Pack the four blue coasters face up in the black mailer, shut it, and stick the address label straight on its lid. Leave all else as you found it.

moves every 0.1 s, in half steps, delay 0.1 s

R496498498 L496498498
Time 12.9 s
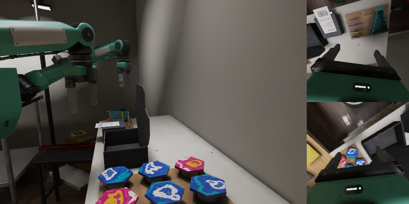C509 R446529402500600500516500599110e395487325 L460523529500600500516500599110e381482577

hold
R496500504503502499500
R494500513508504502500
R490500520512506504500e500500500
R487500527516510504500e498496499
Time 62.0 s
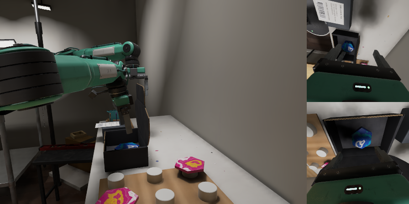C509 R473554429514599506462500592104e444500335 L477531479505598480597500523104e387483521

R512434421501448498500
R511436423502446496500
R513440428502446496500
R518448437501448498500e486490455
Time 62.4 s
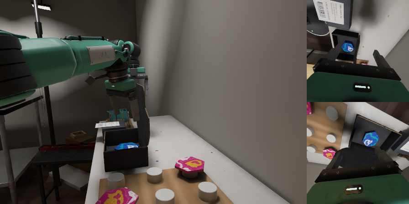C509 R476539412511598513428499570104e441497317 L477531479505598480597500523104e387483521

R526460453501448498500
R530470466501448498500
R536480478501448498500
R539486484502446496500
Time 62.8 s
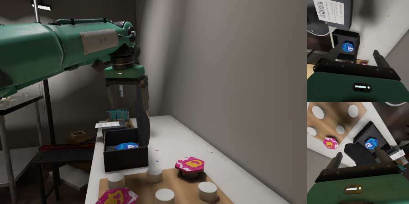C509 R481530402506598518408499540104e439496309 L477530479505598480597500523104e387483521

R540490491502446496500
R542492492502448496500
R536502500502454496500e510506534
R522516513501466498500e509506536
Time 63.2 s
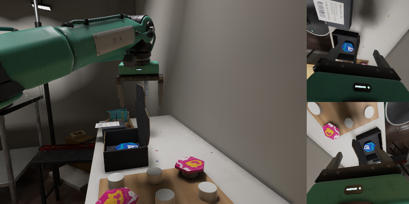C509 R491528399498598521400499495104e441499313 L477530479505598480597500522104e387483521

R510518516499480497500
R503508508
hold
hold
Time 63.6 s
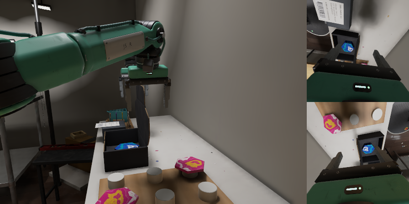C509 R495531401496598520402500478104e442500318 L477531479505598480597500523104e387483521

hold
R496526509500500500460 L502524496500500500460
R493554514500498500460 L504550493500500500460
R493564514500498500460 L504556491500500500460
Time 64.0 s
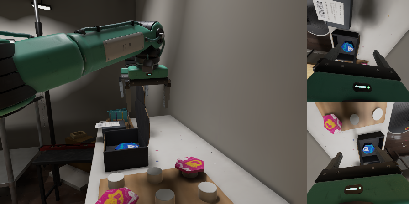C509 R495531401496598520402501478104e442501318 L477531479505598480597500523104e387484521

R495552511502500501460 L500546491500500500460e511516496
R496528504500500500474 L497524492500500500466e510508494
R496506500500500500500
hold
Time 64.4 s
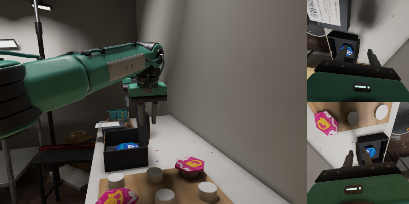C509 R494544404495598520403500477030e443507318 L479543477505598480597500523064e388488521

R498498499
hold
hold
hold
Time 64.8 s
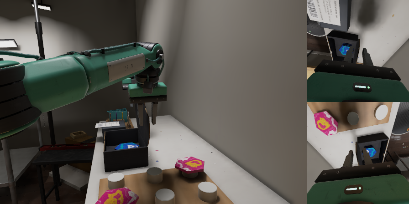C509 R494544404495598521403500477030e443507318 L479542477505598480597500523030e388488521

R498498499500500500470 L496498500500500500470
hold
L498498499
hold
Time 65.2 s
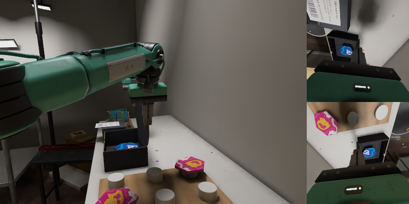C509 R494544404495598520403500477002e443507318 L478543477505598480597500523002e388488521

R494498499500506500500 L496498498500496500500
R491498500500514500500 L492498498500486500500
R487498498500524500500 L488498496500476500500
R485498499500532500500 L487498496500468500500
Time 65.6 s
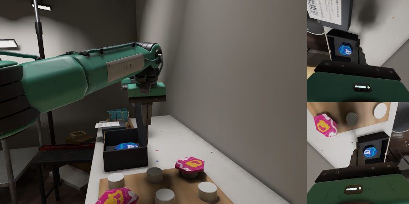C509 R493544404497598521401500485002e443507317 L478543477507598480595500530002e388488522

R485498499500534500500e496492489 L486498493500464500500
R484498501500536500500 L486498493500464500500
R484498501500538500500 L487498491499462502500e494484499
R485498504499538502500 L487498491499462502500e496480496
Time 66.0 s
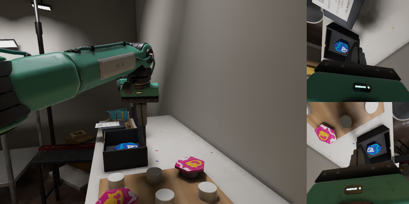C509 R491544404502598521400500508002e442505313 L475543476511598482586499551002e384486524

R485498504499538502500 L487498489502462501500
R484498505500538500500 L487498489500462500500
R484498505500538500500 L488498488500462500500
R486498506501538503500 L488498488501462503500
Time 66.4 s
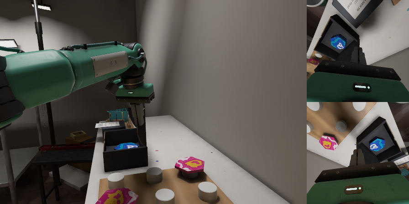C509 R488544405508598520407500537002e441504312 L473543474516598486568500574002e382481525

R487498507501538503500 L491498487501462503500e503482486
R487498509500538500500 L491500487500462500500e504480484
R487498509500538500500 L491500487500462500500e504482484
R487498509501538503500e502488514 L494498486502462501500
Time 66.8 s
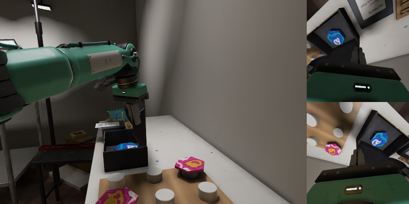C509 R485544406514598516422500563002e441502312 L471542471519598491543500590002e381477523

R488498510501538503500 L494498486502462501500
R488498510501538503500 L494500486500462500500
R490498511501538503500 L496500485500462500500
R492498512501536503500 L498500486500464500500
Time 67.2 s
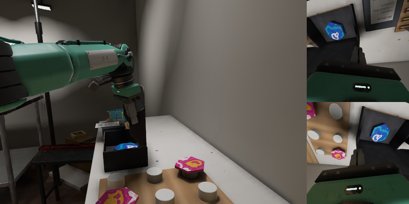C509 R483544408518598512443500582002e441500315 L470542468521598497515500599002e381472519

R489500513503536499500 L496500487501464498500e508482475
R486502511504534493500 L492504485502466492500e502476479
R480506508505530485500 L487506485504470484500
R476510504508526479500 L480510486504474478500
